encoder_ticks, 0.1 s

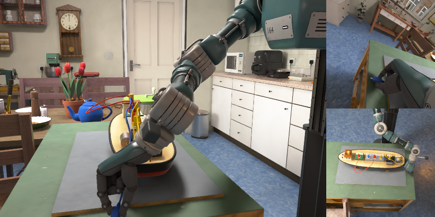R joints 52 -16 -88 55 15 -76 101, 532 246 844, 3 11 -99, 96 -30 -1, 1, tips 15 36 125, 16 60 125, 6 44 66, -9 40 58, -21 41 53. Torso joints 806. Camera 496 734 1136, -11 -98 -19, -99 11 0
2641,1869,1045,2670,2216,1178,3198,1,15,36,125,16,60,125,6,44,66,-9,40,58,-21,41,53,806

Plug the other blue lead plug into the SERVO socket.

2650,1880,1052,2702,2218,1156,3194,0,19,66,111,21,31,112,6,44,64,-10,41,57,-21,41,52,806
